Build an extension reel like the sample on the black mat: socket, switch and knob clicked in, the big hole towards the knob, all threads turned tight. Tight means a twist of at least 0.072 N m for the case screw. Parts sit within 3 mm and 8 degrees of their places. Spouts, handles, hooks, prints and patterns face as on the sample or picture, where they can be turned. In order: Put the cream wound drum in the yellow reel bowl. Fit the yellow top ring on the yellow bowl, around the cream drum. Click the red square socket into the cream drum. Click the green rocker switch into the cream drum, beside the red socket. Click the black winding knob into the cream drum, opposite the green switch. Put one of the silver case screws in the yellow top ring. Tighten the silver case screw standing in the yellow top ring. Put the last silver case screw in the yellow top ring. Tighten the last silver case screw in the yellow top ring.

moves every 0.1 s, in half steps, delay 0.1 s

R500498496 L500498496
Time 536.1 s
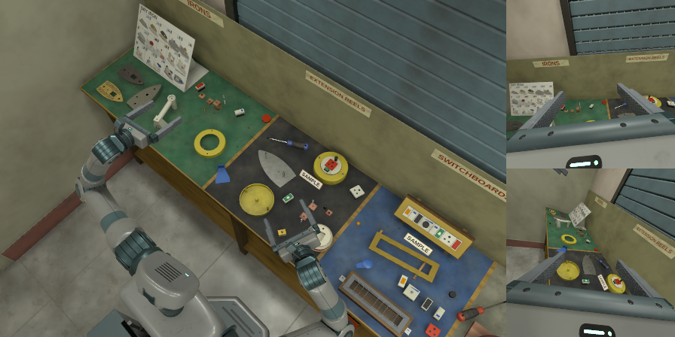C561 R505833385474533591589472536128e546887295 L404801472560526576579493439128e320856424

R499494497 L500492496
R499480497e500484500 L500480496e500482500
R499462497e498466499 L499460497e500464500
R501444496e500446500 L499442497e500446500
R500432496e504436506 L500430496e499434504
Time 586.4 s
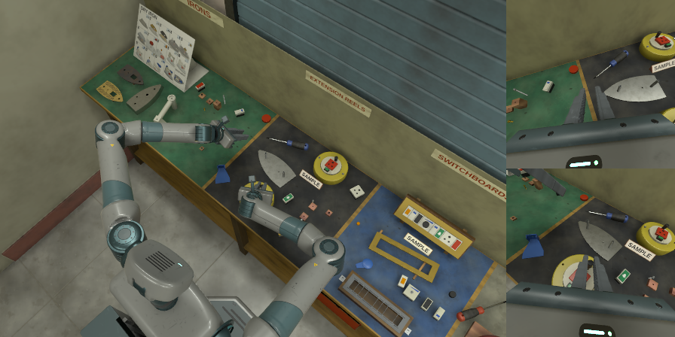C561 R485895440516572567598500478013e537826341 L468885498556571542561500420024e352808449

hold
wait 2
R501500496
R501502496
R500506496
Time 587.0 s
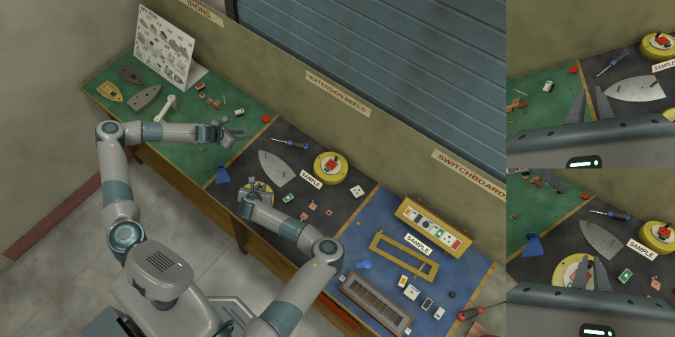C561 R485896440516572567598500478013e537827340 L467885498556571542561500420024e352808449

R499508497
R499510497
R499510497 L499498497501500498500
R501512496
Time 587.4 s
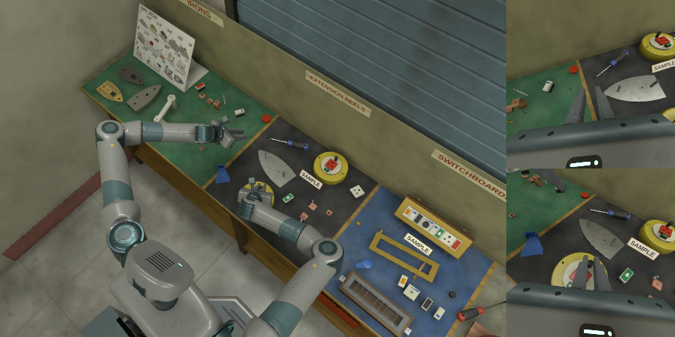C561 R485898440516572567598500478013e537829340 L468885498556571543561500420024e352808449

R501512496
R501512496
R501510498e497502501
R499510497
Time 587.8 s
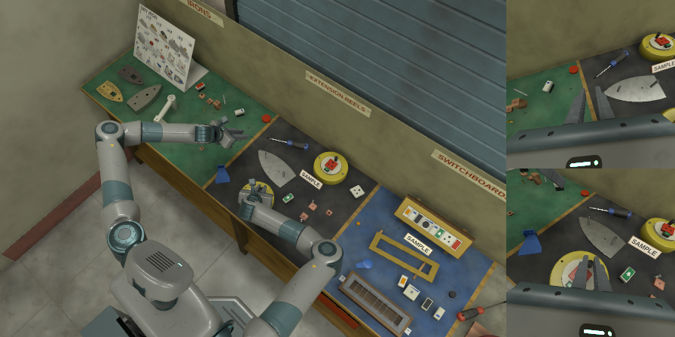C561 R485900440516572568597500478013e536830340 L467885498556571543561500420024e352808449

R499514497
R499518497
R500522496 L501498498
R500526496
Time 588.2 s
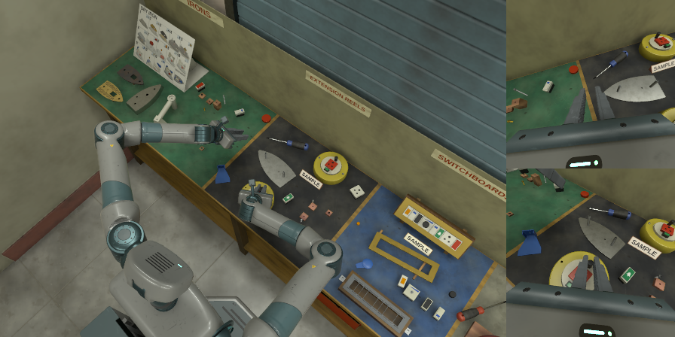C561 R485900441516571569597500478013e536830340 L467885498556571543561500420024e352808449

R500530496
R498534495
R498534495
R498532495
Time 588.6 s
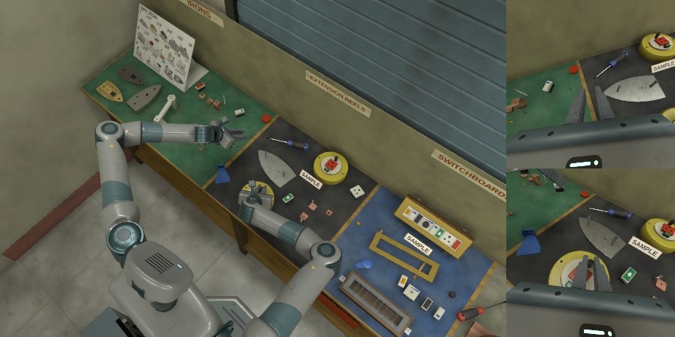C561 R485901441516570569597500478013e536832340 L467885498556571543561500420024e352808449

hold
R501500498497500501500
R500500496
hold
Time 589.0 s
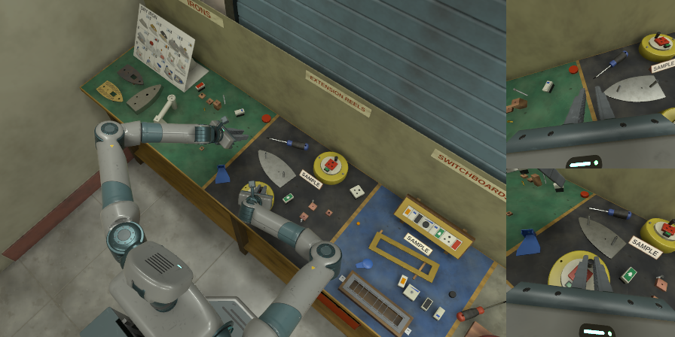C561 R485901441516571569597500478013e536832340 L467885498556571543561500420024e352808449

hold
hold
L500496496
R498500495497498501500
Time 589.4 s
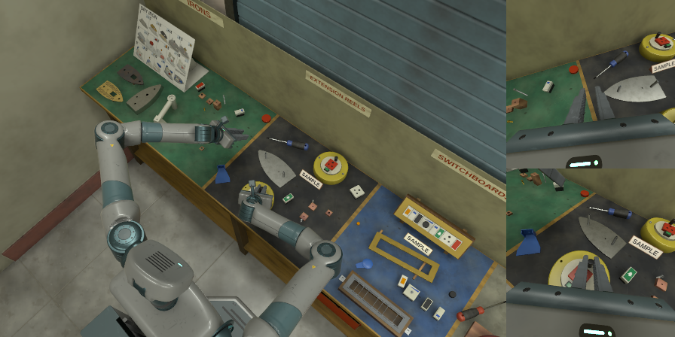C561 R485901441516571569597500478013e536832340 L467885498556571543561500420024e352808449

hold
hold
R498500495497500501500
R498500495497500501510
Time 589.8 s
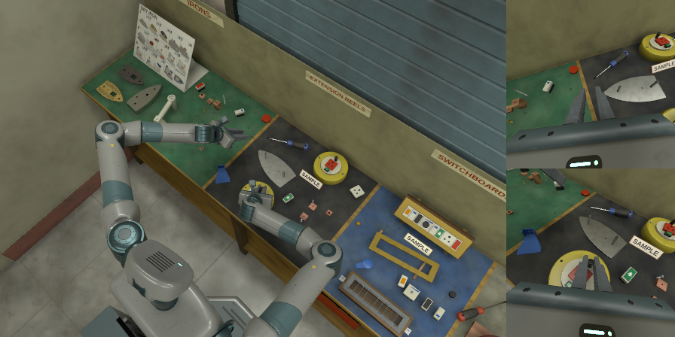C561 R485901440515572568598500478013e536831340 L467885498556571543561500420024e352808449

R498500495497500501507
hold
hold
hold
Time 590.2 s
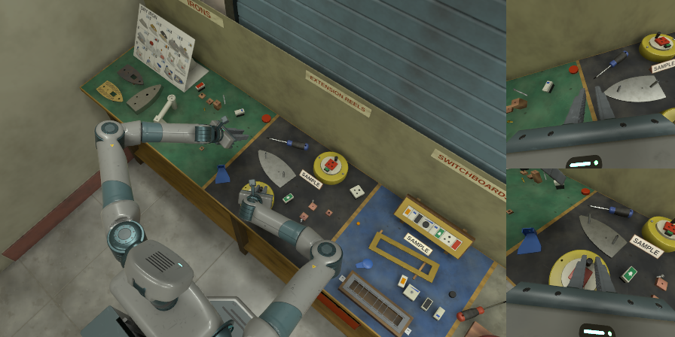C561 R485901440515572567598500478020e536831340 L467885498556571543561500420024e352808449

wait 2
R501494498
R501488498
R501480498
R501474498
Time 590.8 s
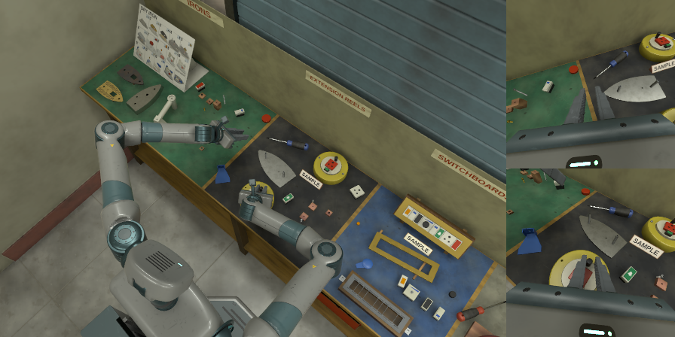C561 R485900440515572567598500478020e536830340 L467885498556571543561500420024e352808449

R501470498
R501470498
R501472498
R501480498
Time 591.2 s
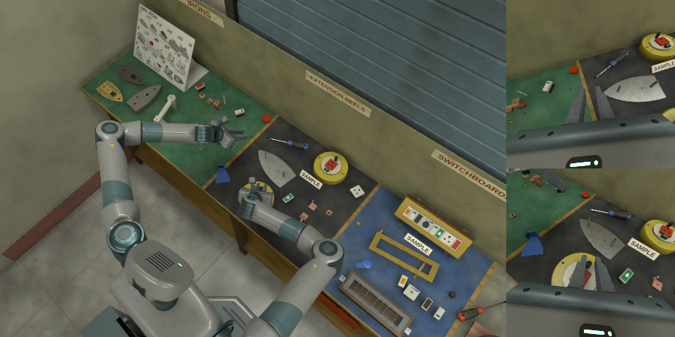C561 R485895440515572567598500478020e537828340 L467885498556571543561500420024e352808449

R501486498
hold
hold
hold
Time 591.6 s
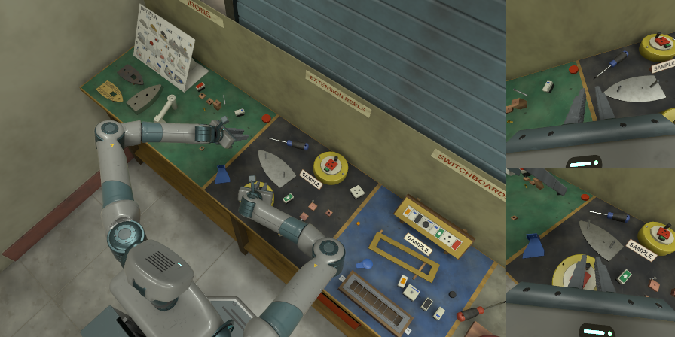C561 R485894441515572567598500478020e537827340 L467885498556571543561500420024e352808449

R498498495503500499500
R498500495503502499480
hold
hold
R500498496502500501500
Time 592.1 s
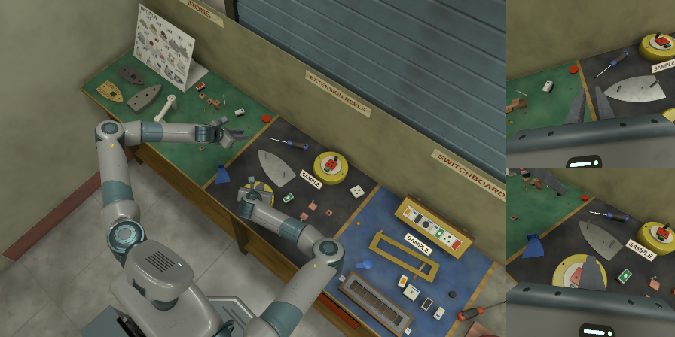C561 R485894440516572568597500477000e537828340 L467885498556571543561500420024e352808449

hold
hold
hold
hold
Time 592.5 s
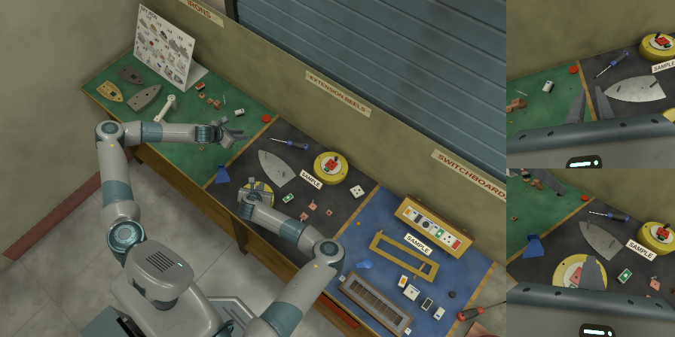C561 R485894440516571568597500478000e538828340 L467885498556571543561500420024e352808449

R499500497
R499504497e496496505
R499508497e496498505
R501510498e497502501
R501510498
R501512498
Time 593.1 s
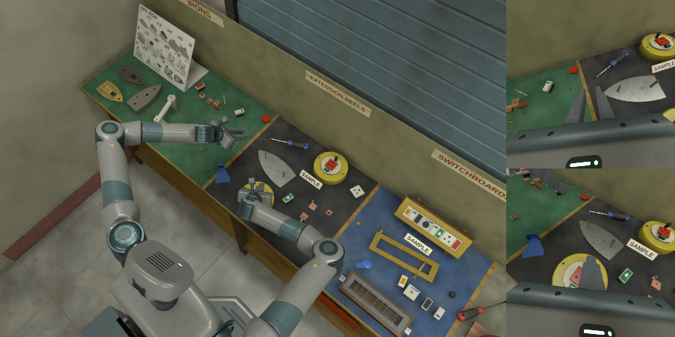C561 R485896440516571568597500478000e537828340 L467885498556571543561500420024e352808449

R500516496
R500520496
R500524496
R500528496
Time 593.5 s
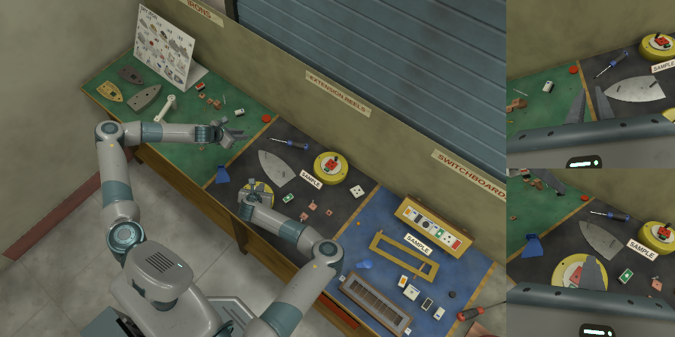C561 R485896440516570569597500478000e537829340 L467885498556571543561500420024e352808449

R500534496
R500538496
R500540496
hold
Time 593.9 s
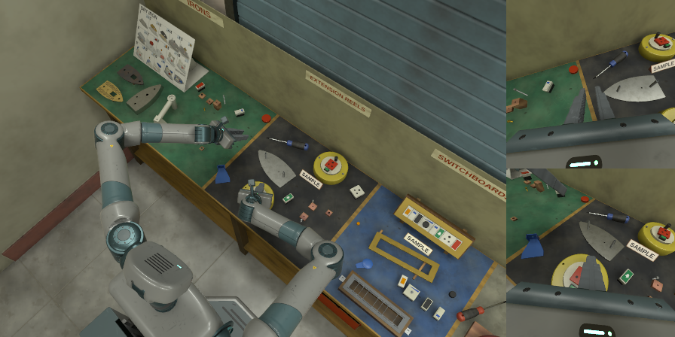C561 R485896441516569571597500478000e537830339 L467885498556571543561500420024e352808449

R502500501500500500500
hold
hold
R501500498
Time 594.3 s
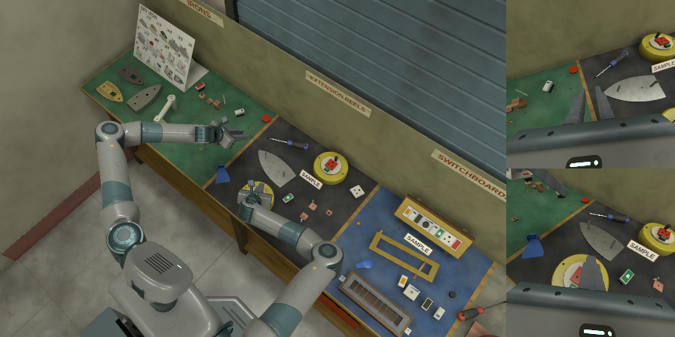C561 R485896441516568571598500478000e537831339 L468886498556571542561500420024e352809449

hold
hold
R500498496
R500496496
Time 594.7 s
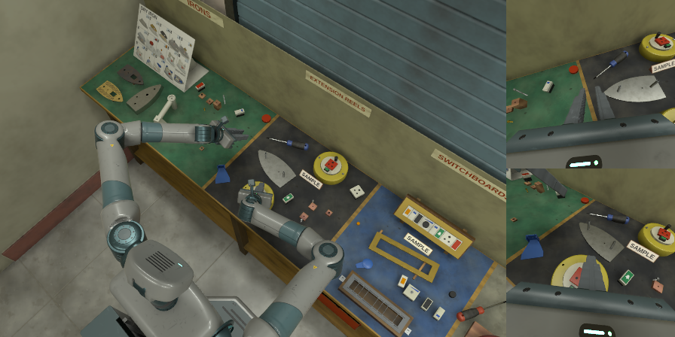C561 R485896441516569571597500478000e537830339 L467885498556571543561500420024e352808449

R500492494
R500490494
R500488494
R500488494
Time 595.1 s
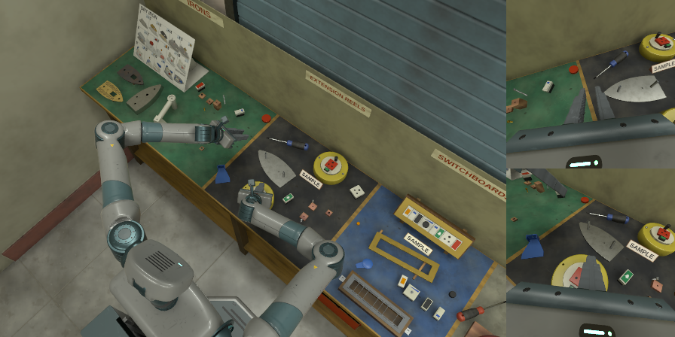C561 R485895441516569571597500478000e537830339 L468885498556571543561500420024e352808449

hold
hold
hold
R501494496500498500500
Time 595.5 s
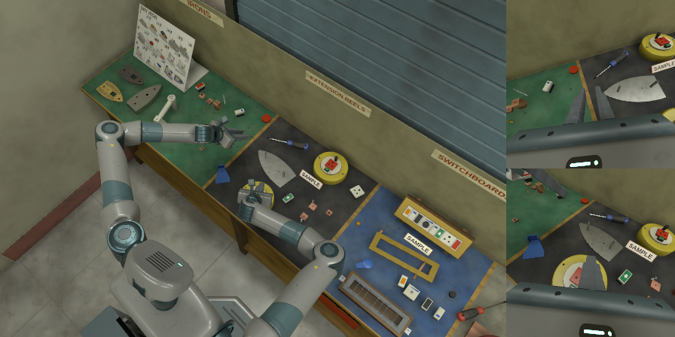C561 R485894440516569571597500478000e538829339 L467885498556571543561500420024e352808449

R504490495497494501500
R511484487491484501500
R521482478485472500500e540442481
R534484462476456501500e557412469
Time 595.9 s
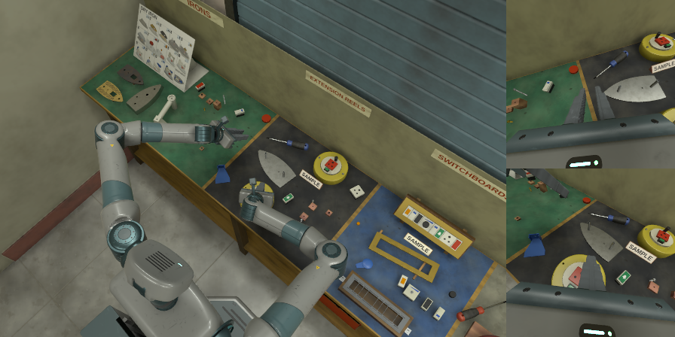C561 R486893439511572569599500485000e541825337 L467885498556571543561500420024e352808449

R544486453470444501524e562390462
R551488447466438499500e552384467
R551488447467438498500e536390475
R551492447467438496500
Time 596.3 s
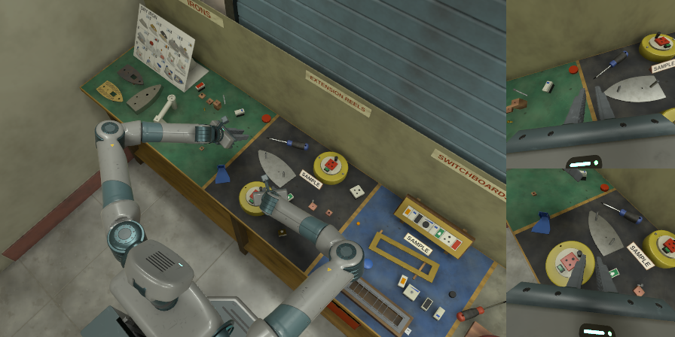C561 R495891430489584553598499522024e551807331 L468885498556571543561500420024e352808449

R553494448469438492500
R558498445468436488500
R559498442467432485500
R566502436467428480500
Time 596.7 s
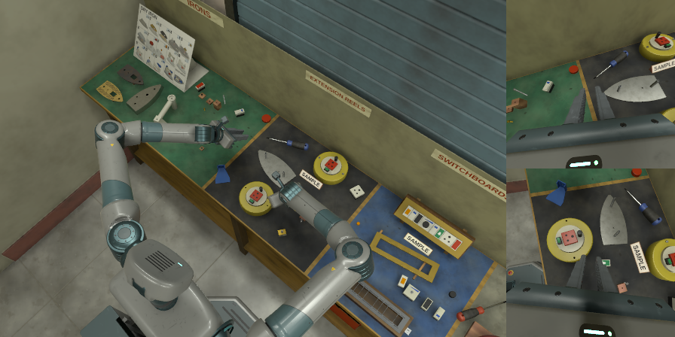C561 R504891423481592534586499551024e553798329 L467885498556571543561500420024e352808449

R569506433468424477500
R573508434472424474500
R574512439475426471500
R572516442478430468500
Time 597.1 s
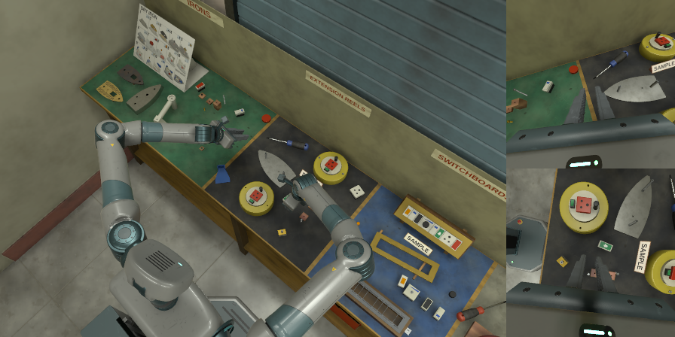C561 R516892413485598511557500582024e552797330 L467885498556571543561500420024e352808449

R562524451483440472500
R550532461488452476500
R534542475493470484500
R519550484497484490500
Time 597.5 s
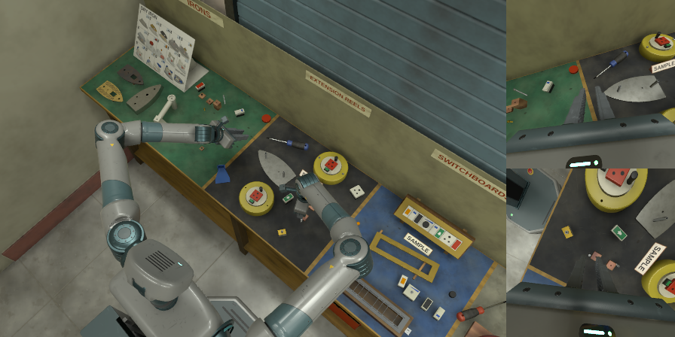C561 R525898407498600500530500596024e551797331 L467885498556571543561500420024e352808449

R509550493
R501546496
R501534498500500500500
R499522497
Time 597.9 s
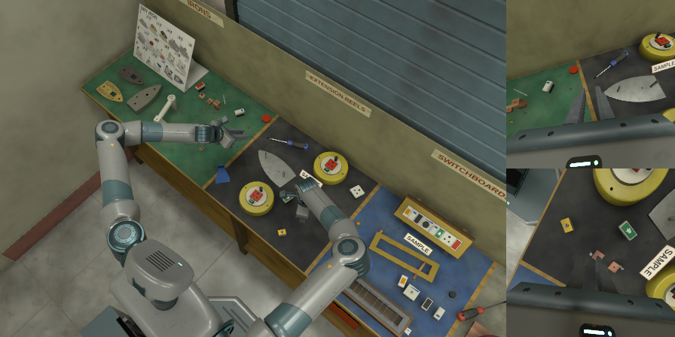C561 R526906406500600500527500596024e550802332 L467885498556571543561500420024e352808449

hold
R499502497
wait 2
R500504496
R501508496
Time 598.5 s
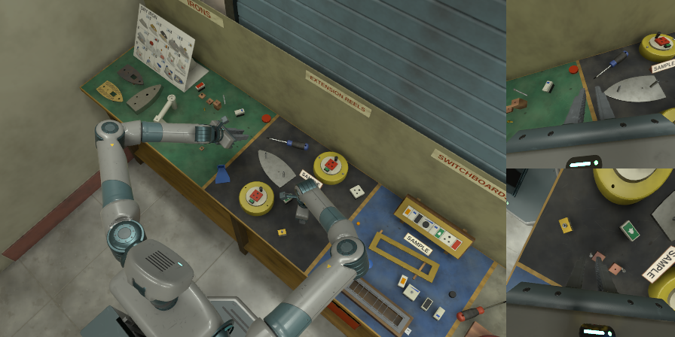C561 R526907406500600499527501596024e550803332 L467885498556571543561500420024e352808449

R501516496
R501520496
R499520497
R499514497
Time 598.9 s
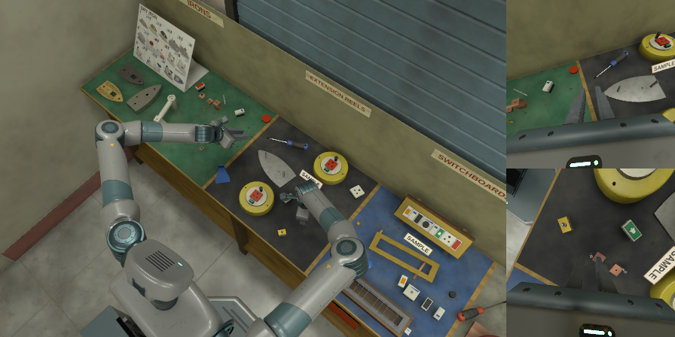C561 R526910406500600499527501596024e550806333 L467885498556571543561500420024e352808449

hold
R501502498
hold
R501498496501500498476
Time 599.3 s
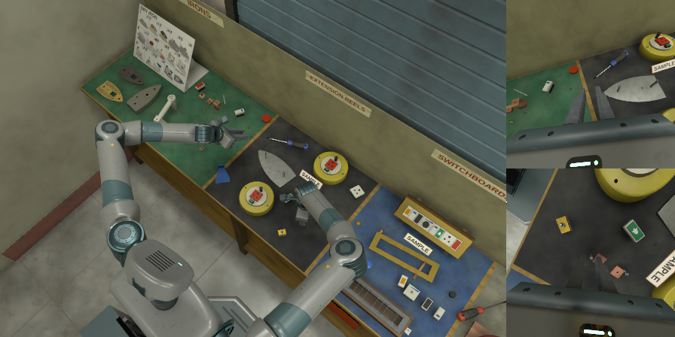C561 R526912406500600499527501596024e549806333 L467885498556571543561500420024e352808449

hold
hold
R499498497
hold
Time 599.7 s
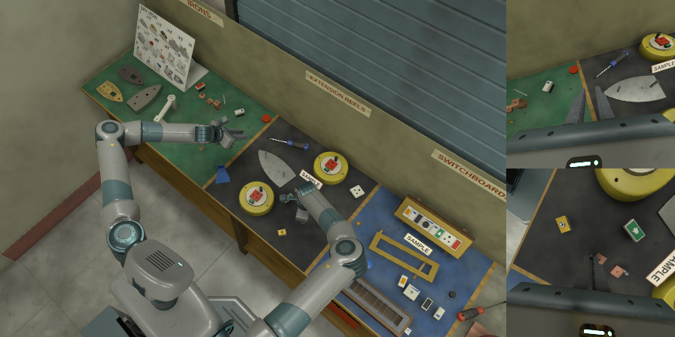C561 R526912406500600500527500596008e550806333 L467885498556571543561500420024e352808449

hold
R499492497
R499486497
R499472497
R499460497
R499446497
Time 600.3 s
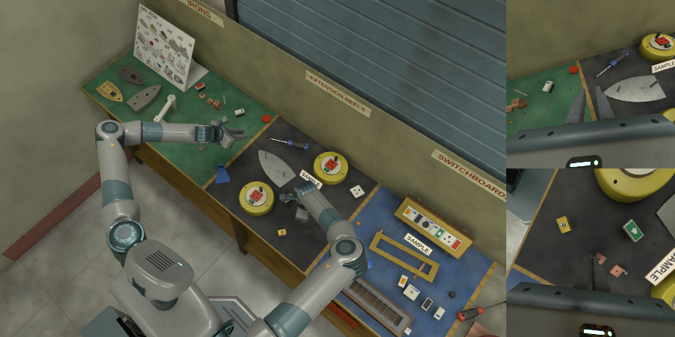C561 R526909406500600500527500596008e550804332 L467885498556571543561500420024e352808449

R500438496
R499434497499498502500e503458499 Le506504502
R494436500499492502500e497458501
R483440506500480500500e493468508
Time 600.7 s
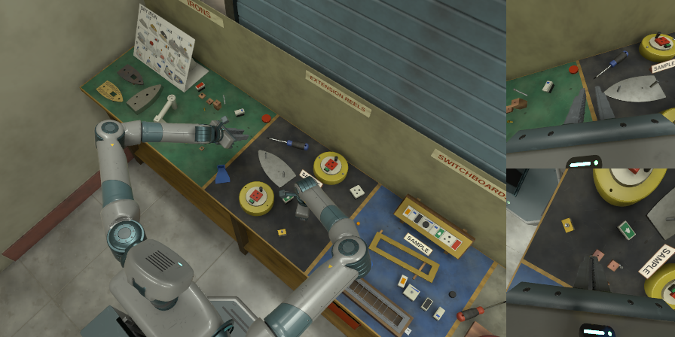C561 R526898406500600500526500597008e551797332 L468885498556571543561500420024e352808449

R468450511500466500500e484478518
R449460521500448500500
R437474529500434500500
R427484533500422500500
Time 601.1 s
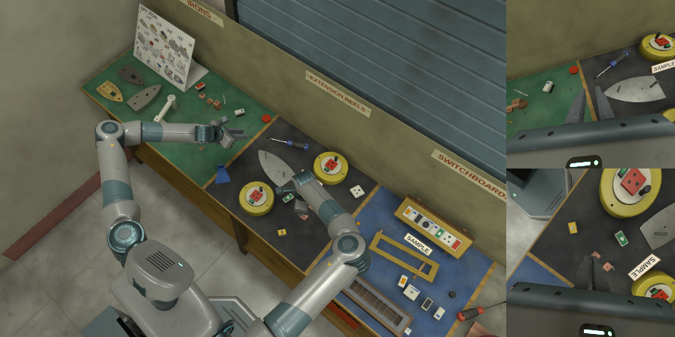C561 R521892409500600500506500600008e548793335 L467885498556571543561500420024e352808449

R421490536500418500500
R420496535500416500500
R420498535500414500500
R420504535502414501500
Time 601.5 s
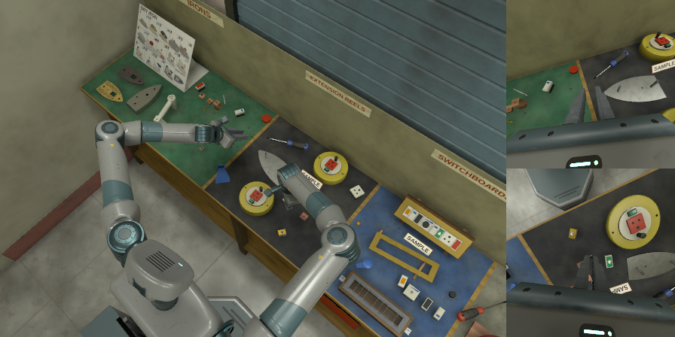C561 R508890415500600499460501592008e540795342 L467885498556571543561500420024e352808449

R422508534502416501500
R430516530502426501500
R443522525503438499500
R458528518501456498500
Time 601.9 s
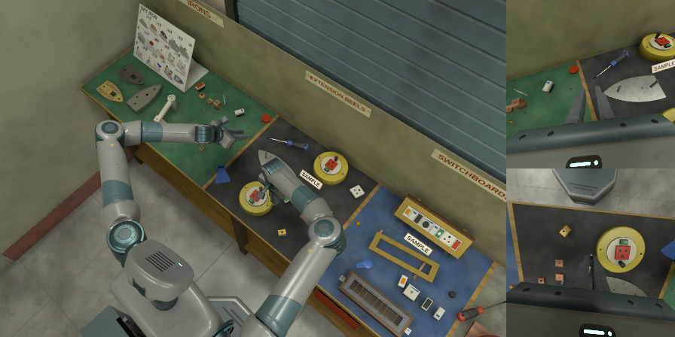C561 R495892421500600500423500564008e532799349 L467885498556571543561500420024e352808449

R475532509500472500500
R488526504500486500500
R494520498
R499512497
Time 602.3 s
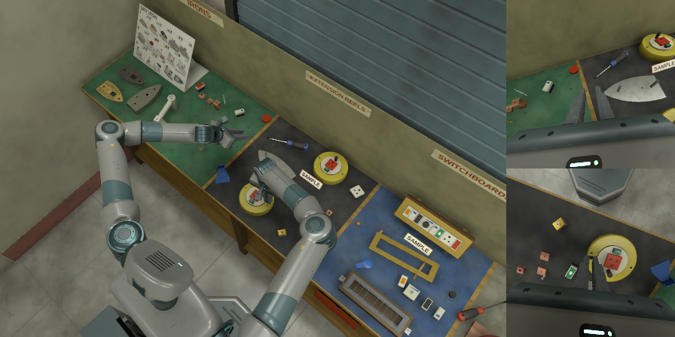C561 R491897423501600500414501550008e529803351 L467885498556571543561500420024e352808449

hold
hold
R499500497
hold
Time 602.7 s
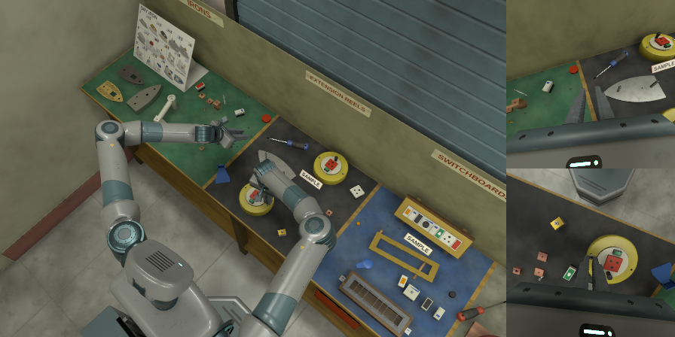C561 R491899423501600500413501550008e529803351 L467885498556571543561500420024e352808449

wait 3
R501500496
R501502496
R503506497
R503508499
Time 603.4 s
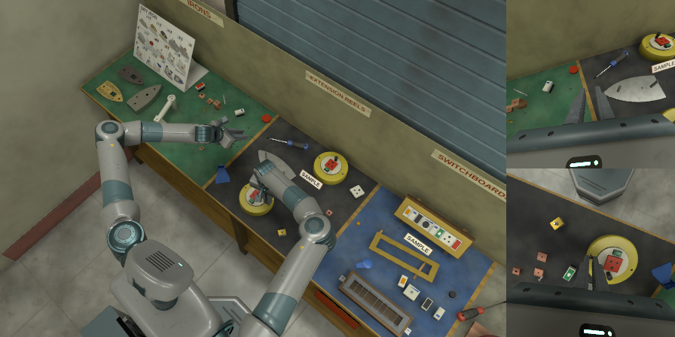C561 R491899423501600500414501550008e529804351 L467885498556571543561500420024e352808449

R501510498
R499512497
R499512497
R500514496
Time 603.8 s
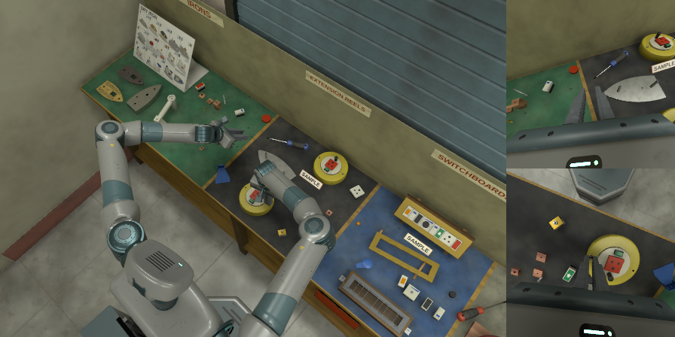C561 R491902423501600500414501550008e528805351 L467885498556571543561500420024e352808449

R500512496
R500512496
R499512497
R499512497
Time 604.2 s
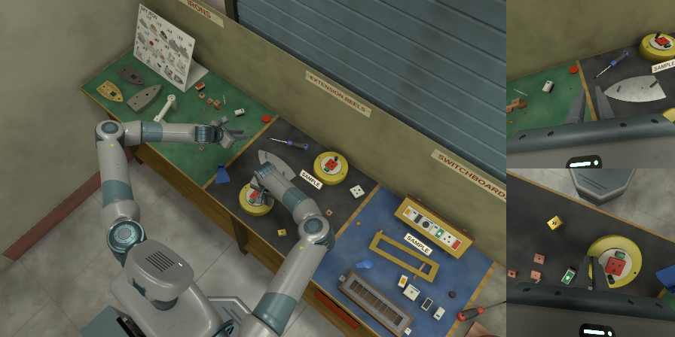C561 R491904423501600500414501550008e528807351 L467885498556571543561500420024e352808449

R499512497
R501510496499500502500
R499498497500500500500
hold
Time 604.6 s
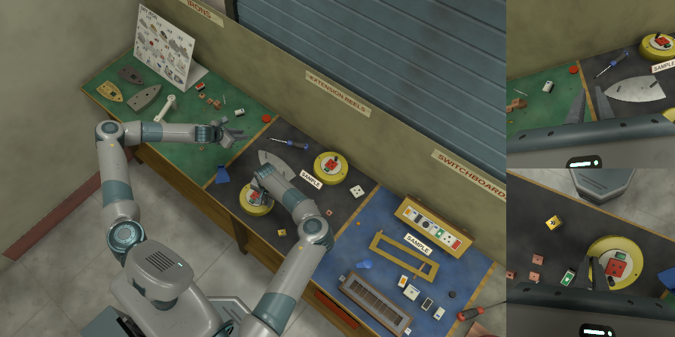C561 R491905423500600500414501550008e528808352 L467885498556571543561500420024e352808449

hold
hold
R499498497502500501500
hold
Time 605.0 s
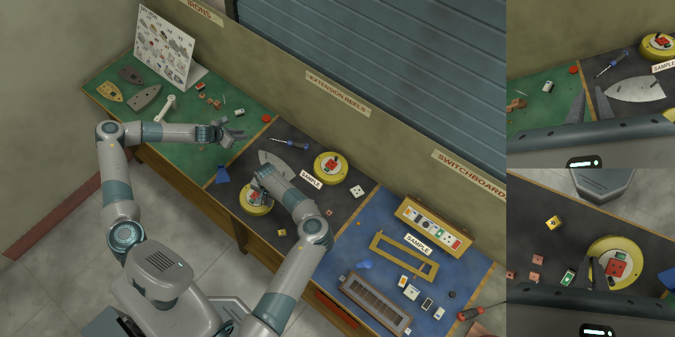C561 R491905423501600500414501550008e527808352 L468885498556571543561500420024e352808449

hold
R499500497501500503500
R499502497501502503500
R501502496501534503500
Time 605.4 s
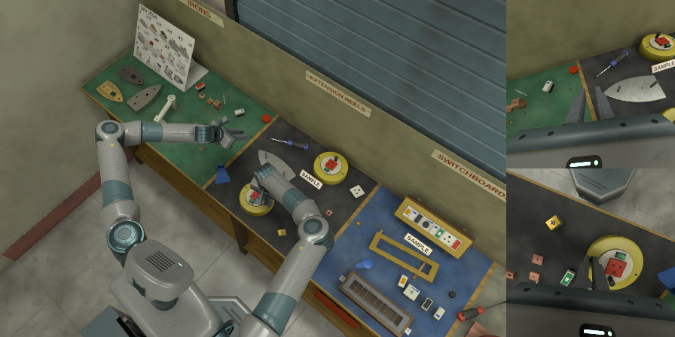C561 R491905423500600500414500550008e528808351 L467885498556571543561500420024e352808449

R502502494501576503500
R504502491499614502500
R504500491499634502500
R503500488499642502500
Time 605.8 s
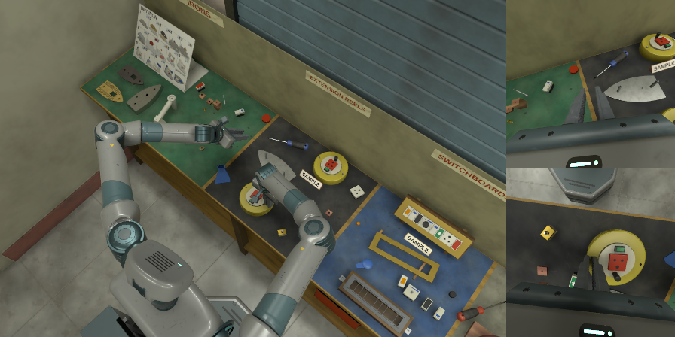C561 R492905422499600500450500587008e529808351 L467885498556571543561500420024e352808449

R501500487500644500500
R498500488500644500500
R498500488500642500500e496490505
R495500490499642502500
